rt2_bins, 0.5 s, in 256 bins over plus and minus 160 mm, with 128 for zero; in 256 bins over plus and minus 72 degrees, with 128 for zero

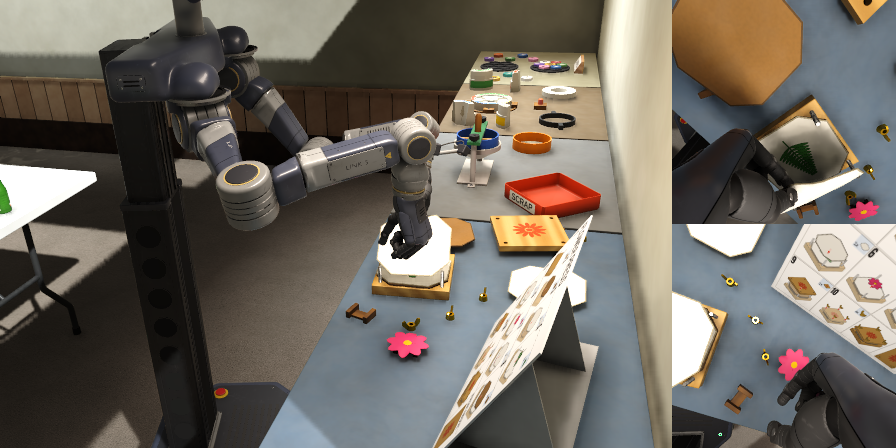R 452 -349 1049, -58 35 -74, 64 -37 -67, 9, tips 15 30 125, 15 64 126, 7 43 74, -10 40 66, -22 39 59. L 531 -81 978, -19 -93 -31, 1 -32 95, 0, tips 15 -40 124, 16 -52 126, 6 -45 65, -10 -42 58, -22 -41 52. Base. Camera 399 -1498 1658, -4 90 -44, 100 2 -5

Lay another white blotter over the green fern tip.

0 128 128 128 128 128 128 230 128 128 128 128 128 128 128 128 128 128 128 128 128 128 128 127 124 125 135 128 127 255 128 128 128 128 128 128 128 128 128 128 128 128 128 128 128 128 128 128
